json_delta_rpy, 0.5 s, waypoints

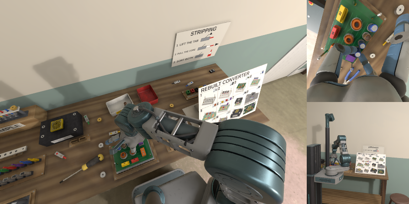R -74 409 84, -9 2 -100, 24 97 0, 12, tips 0 -17 157, 119 0 142, 0 15 156, -122 0 139. Base. Head 70 58. Camera -36 228 696, 18 50 -85, 94 -34 0

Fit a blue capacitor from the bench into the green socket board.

{"arm": {"position": {"x": 0.0, "y": 0.0, "z": -4.0}, "rotation": {"roll": 0.1, "pitch": -0.1, "yaw": 10.1}, "grip": 0.00, "thumb": {"thumb_x": 0.0, "thumb_y": 10.1, "thumb_z": -4.9}, "index": {"index_x": 0.1, "index_y": 0.0, "index_z": -0.1}, "middle": {"middle_x": 0.0, "middle_y": -15.8, "middle_z": -8.4}, "ring": {"ring_x": -0.1, "ring_y": 0.0, "ring_z": -0.1}}, "base": {"forward": 0.1, "left": 0.0, "turn_left": 0.0}, "head": {"pan": -0.1, "tilt": 0.0}}
